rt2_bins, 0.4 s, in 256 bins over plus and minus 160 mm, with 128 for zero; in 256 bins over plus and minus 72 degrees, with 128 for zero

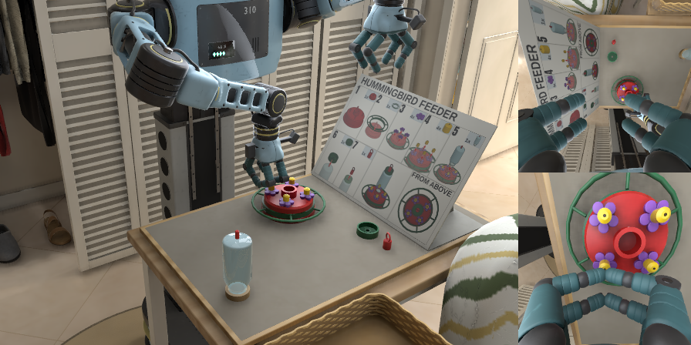R 288 -21 74, 0 0 -100, 100 -1 0, 0, tips 19 -5 109, 19 8 109, -19 6 110, -19 -6 110. L 446 157 378, 0 0 -100, 0 -100 0, 45, tips 19 31 115, 19 -31 115, -19 -31 115, -19 31 115. Base. Camera 1225 -672 711, -73 50 -46, 55 83 1

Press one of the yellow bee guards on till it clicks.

0 128 128 117 128 128 128 255 128 128 128 128 128 128 128 128 128 128 128 128 128 128 128 128 128 128 151 128 128 128 128 128 128 128 128 128 128 128 128 128 128 128
